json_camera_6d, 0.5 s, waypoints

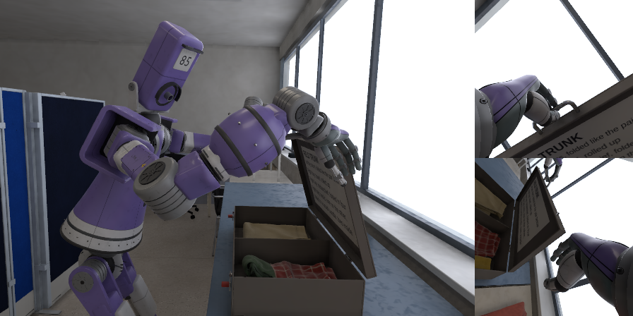R 242 39 709, 48 87 12, 48 -38 79, 40, tips 15 20 124, 21 75 125, 4 74 125, -13 75 122. L 258 -92 1134, 63 77 10, -78 63 7, 0, tips 15 -39 123, 21 -53 124, 5 -53 125, -13 -56 121. Base. Camera 543, 3 -99 -12
{"right": {"position": [0.242, 0.039, 0.709], "rotation": [-0.735, 0.323, 0.596, 0.476, -0.379, 0.793], "gripper": 0.040, "thumb": [0.015, 0.020, 0.124], "index": [0.021, 0.075, 0.125], "middle": [0.004, 0.074, 0.125], "ring": [-0.013, 0.075, 0.122]}, "left": {"position": [0.258, -0.092, 1.134], "rotation": [0.011, 0.124, -0.992, -0.776, 0.626, 0.070], "gripper": 0.000, "thumb": [0.015, -0.039, 0.123], "index": [0.021, -0.053, 0.124], "middle": [0.005, -0.053, 0.125], "ring": [-0.013, -0.056, 0.121]}, "base": [0.000, 0.000, 0.000]}

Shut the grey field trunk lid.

{"right": {"position": [0.240, 0.038, 0.709], "rotation": [-0.736, 0.323, 0.595, 0.476, -0.379, 0.794], "gripper": 0.040, "thumb": [0.015, 0.019, 0.124], "index": [0.021, 0.074, 0.126], "middle": [0.004, 0.074, 0.125], "ring": [-0.013, 0.075, 0.122]}, "left": {"position": [0.290, -0.095, 1.121], "rotation": [0.010, 0.124, -0.992, -0.774, 0.629, 0.071], "gripper": 0.000, "thumb": [0.020, -0.064, 0.112], "index": [0.020, -0.043, 0.119], "middle": [0.005, -0.048, 0.122], "ring": [-0.012, -0.054, 0.120]}, "base": [-0.030, 0.010, 0.000]}
